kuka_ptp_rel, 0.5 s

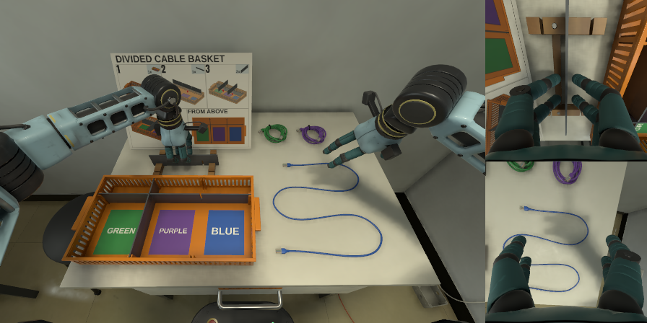R joints 52 66 -44 124 67 -96 128, 466 -278 927, 33 -4 -94, 16 -98 9, 112, tips 19 -66 131, 19 66 131, -19 66 131, -19 -66 131. L joints 78 35 -87 77 -98 85 -137, 550 184 816, -1 0 -100, -100 0 1, 15, tips 19 16 131, 19 -16 131, -19 -16 131, -19 17 130. Torso joints 627. Base. Head 0 52. Camera 129 -1 1320, 62 0 -79, 0 -100 0

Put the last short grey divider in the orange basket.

L: PTP_REL {A1 -0.05, A2 -0.06, A3 -0.07, A4 -0.03, A5 -0.18, A6 -0.19, A7 0.05}
L: GRIP(7.5)
L: SET_thumb({thumb_x 0.0, thumb_y -4.0, thumb_z 0.0})
L: SET_index({index_x 0.0, index_y 4.6, index_z 0.0})
L: SET_middle({middle_x 0.0, middle_y 3.9, middle_z 0.0})
L: SET_ring({ring_x 0.0, ring_y -2.9, ring_z 0.0})
